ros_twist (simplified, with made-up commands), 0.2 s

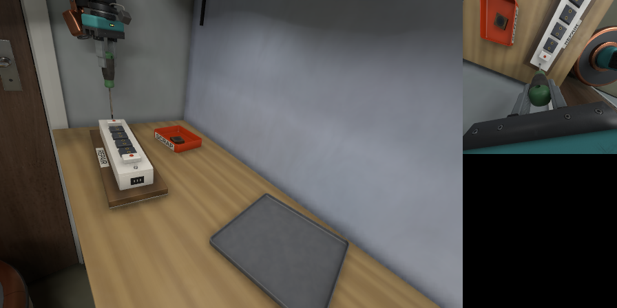R 526 362 270, 1 0 -100, -59 -81 -1, 33. Camera 584 -435 389, 43 78 -45, 90 -39 19

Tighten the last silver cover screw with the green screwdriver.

twist: {linear: {x: 0.004, y: -0.001, z: -0.003}, angular: {x: -0.02, y: 0.03, z: 1.85}}
gripper: {position: 0.024}
